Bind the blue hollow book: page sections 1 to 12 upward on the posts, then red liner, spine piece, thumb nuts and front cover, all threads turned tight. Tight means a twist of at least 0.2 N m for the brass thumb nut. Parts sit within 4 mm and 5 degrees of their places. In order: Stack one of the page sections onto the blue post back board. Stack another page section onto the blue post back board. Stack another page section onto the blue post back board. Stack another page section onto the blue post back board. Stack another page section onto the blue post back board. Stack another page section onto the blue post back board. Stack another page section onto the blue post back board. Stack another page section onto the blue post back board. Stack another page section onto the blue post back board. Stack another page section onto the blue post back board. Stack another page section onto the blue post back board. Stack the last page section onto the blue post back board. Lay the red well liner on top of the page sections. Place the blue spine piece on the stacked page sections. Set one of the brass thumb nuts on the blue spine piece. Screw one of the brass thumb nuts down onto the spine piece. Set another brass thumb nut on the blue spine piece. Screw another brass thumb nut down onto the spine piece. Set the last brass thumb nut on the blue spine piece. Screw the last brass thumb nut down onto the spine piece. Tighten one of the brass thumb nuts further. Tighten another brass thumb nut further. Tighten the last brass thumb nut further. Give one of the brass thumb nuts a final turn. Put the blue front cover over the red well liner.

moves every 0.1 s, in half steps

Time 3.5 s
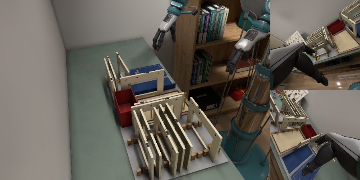C539 R536625489500600500422500437096t515488623i521606624m504606625e601560557 L600620429500600500578500563096t515512623i521394624m504394625e684578409

hold
R499492496
R499480489500498500500
R496458475500494500500
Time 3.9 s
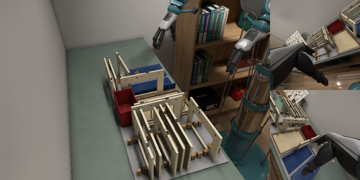C539 R536623487500600500423500436096t515488623i521606624m504606625e601560557 L600620429500600500578500563096t515512623i521394624m504394625e684578409

R494436462500490500500
R495422452500488500500
R495414447500488500500
R495410447500488500500
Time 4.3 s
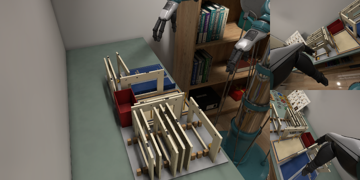C539 R535606477499600500429500430096t515488623i521606624m504606625e593558556 L600620429500600500578500563096t515512623i521394624m504394625e684578409

R493408447500486500500
R493410447501486498500
R493410447501486498500
R493410447498488499500
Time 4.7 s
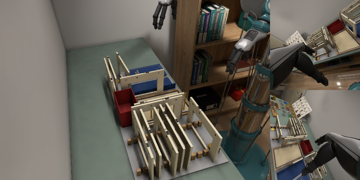C539 R533586466500600500436500423096t515488623i521606624m504606625e580555549 L600620429500600500578500563096t515512623i521394624m504394625e684578409

R495410447498488499500
R495410446500488500500
R493410445500486500500
R493410445498486499500
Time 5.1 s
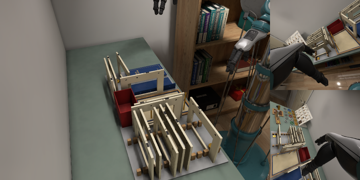C539 R532567454500600500444500417096t515488623i521606624m504606625e567552537 L600620429500600500578500563096t515512623i521394624m504394625e684578409

R493412447500486500500
R495412447500488500500
R495410447500488500500
R494414449498488499500
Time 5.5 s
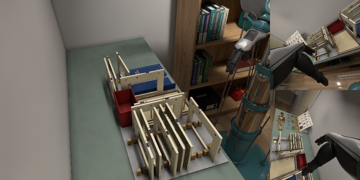C539 R531548443500600500451500413096t515488623i521606624m504606625e556545522 L600620429500600500578500563096t515512623i521394624m504394625e684578409

R495422454498488499500
R496444467500492500500
R498468482500496500500
R498486493
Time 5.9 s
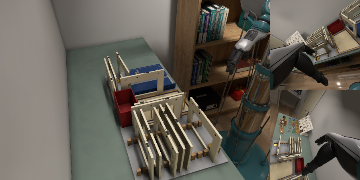C539 R530538437500600500456500410096t515488623i521606624m504606625e551538511 L600620429500600500578500563096t515512623i521394624m504394625e684578409

hold
R500500500
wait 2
B500500499
B503497490
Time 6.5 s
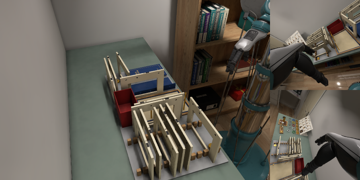C539 R530537437500600500456500410096t515488623i521606624m504606625e551537511 L600620429500600500578500563096t515512623i521394624m504394625e684578409

B507493475
B512488459
B516484446
B518481437
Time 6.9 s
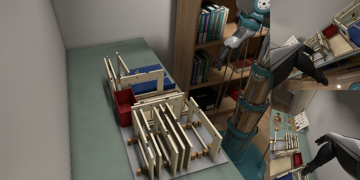C539 R521537452500600500446500416096t515488623i521606624m504606625e550537524 L590620437500600500584500554096t515512623i521394624m504394625e670578407

B518480433
B518481433
B517483439
B514485449
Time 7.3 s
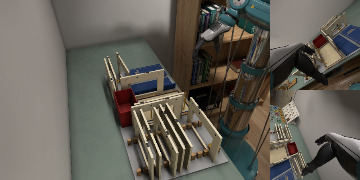C539 R509537483500600500430500428096t515488623i521606624m504606625e552537547 L574620454500600500593500536096t515512623i521394624m504394625e647578408

B510489462
B506494477
hold
hold
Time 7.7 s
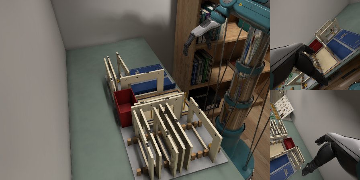C539 R506538496500600500425500434096t515488623i521606624m504606625e554537555 L568620461500600500596500528096t515512623i521394624m504394625e638578410

hold
hold
hold
hold
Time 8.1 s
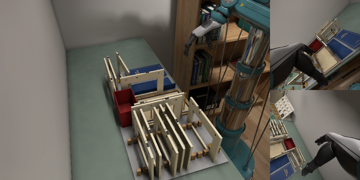C539 R507537495500600500425500434096t515488623i521606624m504606625e554537555 L569620461500600500596500528096t515512623i521394624m504394625e638578410

hold
hold
L497490490500502500500
L491476479500504500500
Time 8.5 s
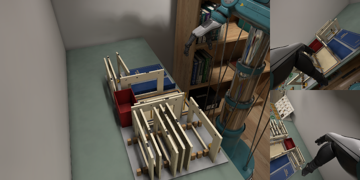C539 R507537495500600500425500434096t515488623i521606624m504606625e554537555 L569619460500600500596500528096t515512623i521394624m504394625e638578409

L483456459500506500500
L478440441500510500500
L474430432500512500500
L473426430500510500500
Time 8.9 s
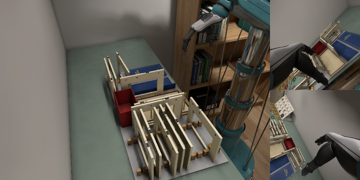C539 R507537495500600500425500434096t515488623i521606624m504606625e554537555 L564607449500600500598500521096t515512623i521394624m504394625e636576400

L473426430500510500500e472478442
L473426430500512500500
L473424430500512498500
L473424430500512498500
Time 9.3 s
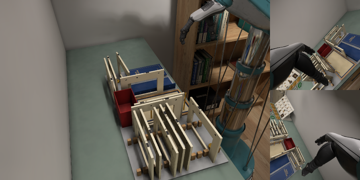C539 R507537495500600500425500434096t515488623i521606624m504606625e554537555 L559591434500600501599500513096t515512623i521394624m504394625e630571388

L473424430498512500500
L471424430500512500500
L471426430500510500500
L473426430500510500500
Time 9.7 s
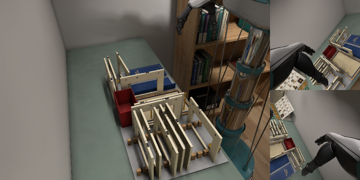C539 R507537495500600500425500434096t515488623i521606624m504606625e554537555 L553575419500600500600500504096t515512623i521394624m504394625e624564378

L473426428500512500500
L473424428500512500500
L473424430500512500500
L473426430500510500500
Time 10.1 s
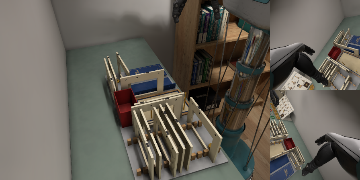C539 R507537495500600500425500434096t515488623i521606624m504606625e554537555 L548561405500600500600500497096t515512623i521394624m504394625e618554369

L473426430500510500500
L473426430500512500500
L474430436500512500500
L478440443500508500500
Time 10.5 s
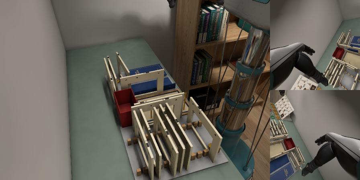C539 R507537495500600500425500434096t515488623i521606624m504606625e554537555 L541543389500600501599500487096t515512623i521394624m504394625e613544362

L485458461498506500500e489462481
L493478478e499472482
L497492492
hold
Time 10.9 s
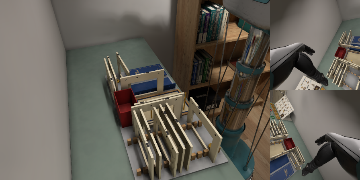C539 R507537495500600500425500434096t515488623i521606624m504606625e554537555 L539537383500600500599500484096t515512623i521394624m504394625e612538359

hold
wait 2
R500502500 L500502500
R500508500e500506502 L500508500e502506498
R500516500e498514502 L500516500e502514496
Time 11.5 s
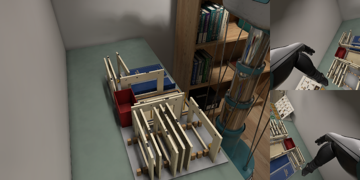C539 R507538495500600500425500434096t515488623i521606624m504606625e554538555 L539538383500600500599500484096t515512623i521394624m504394625e612538359

R500524500e498524502 L500524500e500522496
R500532500e498530502 L500532500e500530498
R500540500e500536504 L500540500e502538498
R500548500e502542506 L500548500e504542498
